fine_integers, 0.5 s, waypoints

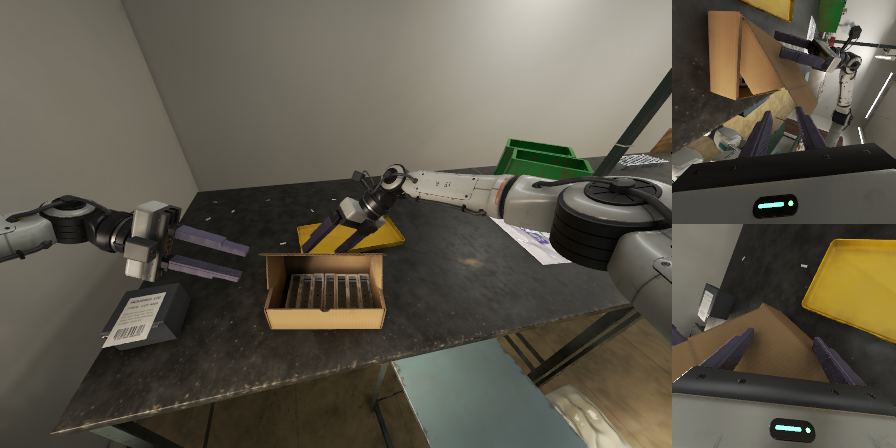R 596 31 117, -1 64 -77, 47 -67 -57, 110. L 452 185 220, 0 -92 -39, 33 -36 87, 44. Base. Head 0 37. Camera 157 0 531, 80 0 -60, 0 -100 0
59558,3123,11734,-23799,-5962,-2079,11007,45150,18498,22028,19444,3325,-2192,4381,0,0,0,-10,6399

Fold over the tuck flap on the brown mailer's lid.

59521,3104,11686,-23806,-6006,-2075,11004,45734,16856,23534,14825,6183,-6126,4381,-1,3,3,2,6401
